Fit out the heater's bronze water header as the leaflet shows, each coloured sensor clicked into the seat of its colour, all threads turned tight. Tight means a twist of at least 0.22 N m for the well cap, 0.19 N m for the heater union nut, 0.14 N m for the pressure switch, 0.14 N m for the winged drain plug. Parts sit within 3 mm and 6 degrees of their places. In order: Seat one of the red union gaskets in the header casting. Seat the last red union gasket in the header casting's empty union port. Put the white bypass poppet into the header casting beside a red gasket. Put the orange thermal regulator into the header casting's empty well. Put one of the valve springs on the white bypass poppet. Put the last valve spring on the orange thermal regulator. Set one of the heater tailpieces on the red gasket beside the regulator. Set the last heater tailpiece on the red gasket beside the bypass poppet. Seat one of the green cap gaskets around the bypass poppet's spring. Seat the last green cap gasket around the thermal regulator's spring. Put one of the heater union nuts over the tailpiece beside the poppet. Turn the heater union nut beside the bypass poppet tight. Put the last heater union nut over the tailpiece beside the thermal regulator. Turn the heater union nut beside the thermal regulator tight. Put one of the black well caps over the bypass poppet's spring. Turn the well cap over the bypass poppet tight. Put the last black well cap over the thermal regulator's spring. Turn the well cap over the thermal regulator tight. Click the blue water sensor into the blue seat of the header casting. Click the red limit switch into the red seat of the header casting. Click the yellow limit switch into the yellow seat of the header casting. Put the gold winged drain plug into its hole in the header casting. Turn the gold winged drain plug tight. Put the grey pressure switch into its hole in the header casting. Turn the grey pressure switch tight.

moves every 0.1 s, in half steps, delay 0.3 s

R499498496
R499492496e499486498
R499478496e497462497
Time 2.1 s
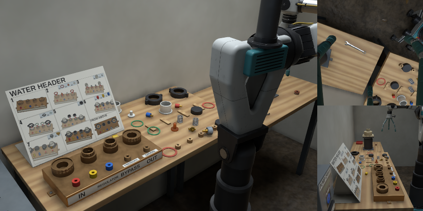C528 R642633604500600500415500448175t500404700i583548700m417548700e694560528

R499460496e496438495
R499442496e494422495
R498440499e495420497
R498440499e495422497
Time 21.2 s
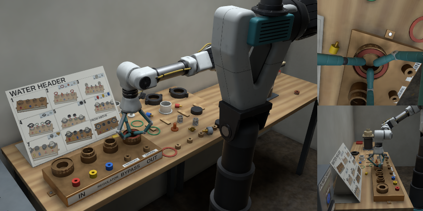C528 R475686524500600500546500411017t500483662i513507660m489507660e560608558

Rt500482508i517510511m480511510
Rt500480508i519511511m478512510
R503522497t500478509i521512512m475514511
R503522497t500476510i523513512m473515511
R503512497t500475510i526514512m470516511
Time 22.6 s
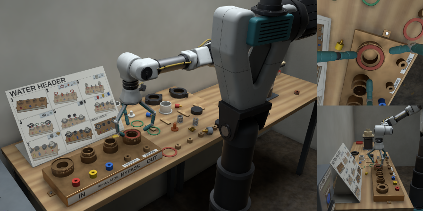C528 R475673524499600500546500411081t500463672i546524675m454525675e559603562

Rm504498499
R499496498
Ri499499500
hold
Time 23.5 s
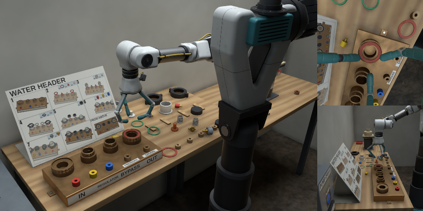C528 R475666524500600500546500411043t500472667i525514667m476514667e558600563

R499540496
R499540498
R499540498502500499500
R499538498
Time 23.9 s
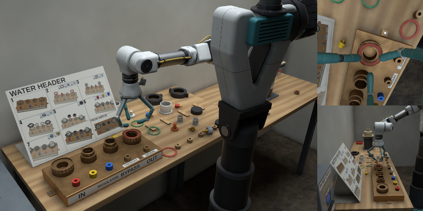C528 R475672524500600500546500411042t500472668i524513667m476514668e559603562

R499538498
R499538498
R499540496
R499538496
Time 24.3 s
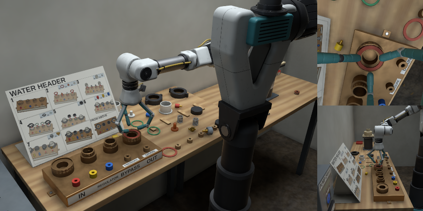C528 R475679525500600500546500411042t500472668i524513667m476514668e559605560

R499534498
R501532498
R501530498m498500502
Ri501501503m498500503
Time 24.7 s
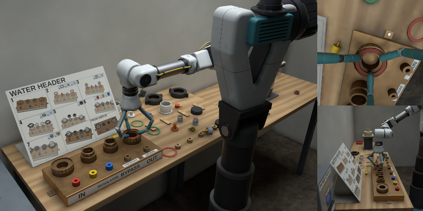C528 R475684524500600500546501411041t500473667i524513667m477514666e559607559

Rt500497504m497500503
Rm497500504
Rt500496505i502501504m496500504
hold
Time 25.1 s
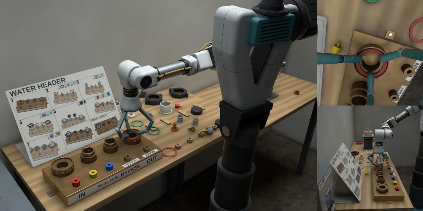C528 R475684525499600501546502411040t500474665i523514665m478514665e560607559

R503516495t500495506i502501505m495500505
R503500495i503501505
R503476495m494500505
R503450495t500495505
R501428496t500495503i504503502m494502502
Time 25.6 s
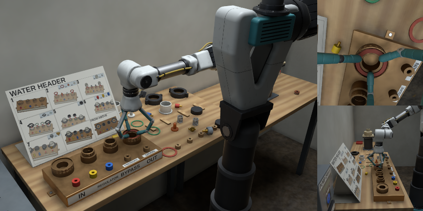C528 R475684525499600501546502411040t500474667i523513667m478513667e559607559

R501414496t500501498i500500499m501501498
R501422496t500503496i498500497m503500497
R499432498t500503497i498499497m503500497
R501454498
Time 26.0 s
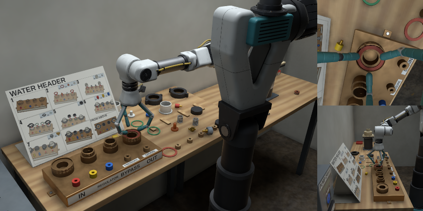C528 R475675524500600500546500411049t500469671i526515670m472514670e559604561

hold
hold
hold
hold
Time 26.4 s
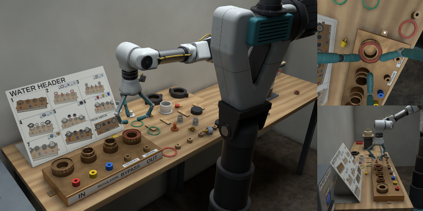C528 R475666524500600500546500411043t500472668i524514667m475514668e558601563

R514508498500490500500t500504500i497498500m503498500
R532520501502480501500t500505500i496497500m504498500
R559536504504466501500t500505500i496498500m504498500
R581548506504454501500t500505500i496498500m504498500
R600560506506440498500t500505500i496498500m504498500
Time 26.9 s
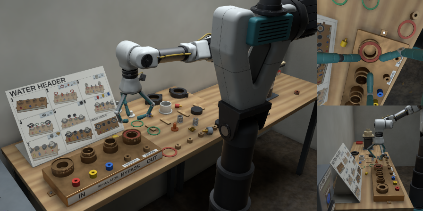C528 R476666524500600500548500412039t500474668i523513667m477513667e560600564

R612570507506432498500t500501500i500499500m501500500
R615572508506430498500t500506497i493496497m507496497
R610572508506434498500t500501500i498499500m502499500
R593568504506442498500t500505498i495498498m505497498
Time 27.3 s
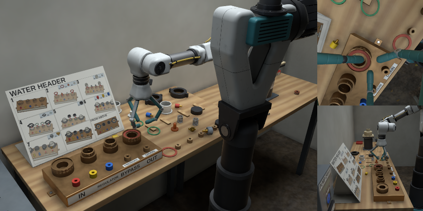C528 R489675526499600503569503428027t500481668i517510667m482511667e571602569

R571566502505450496500t500498502i502501502m498501502
R546558499503466497500t500498501
R525548499501480498500
R510532499
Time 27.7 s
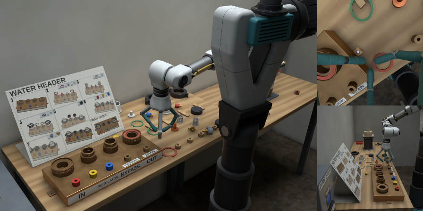C528 R506686528498600506590504458019t500484666i514508666m486508666e584603573

hold
hold
hold
hold
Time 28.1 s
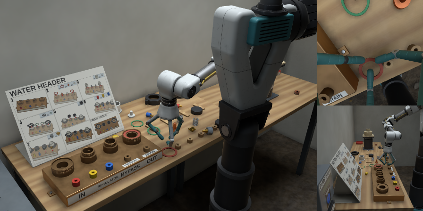C528 R511694528498600507595504469024t500481668i516509668m484509668e586604573

R501510496
R501520496
R503532495
R501536496
R501534496501500502500
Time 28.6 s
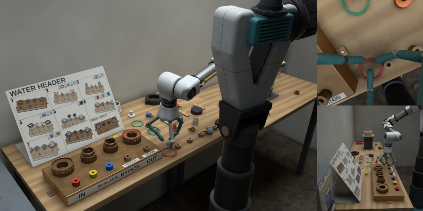C528 R511695528499600507595503469024t500481668i516509668m484510668e586605572

R501526496
R499516498
hold
hold
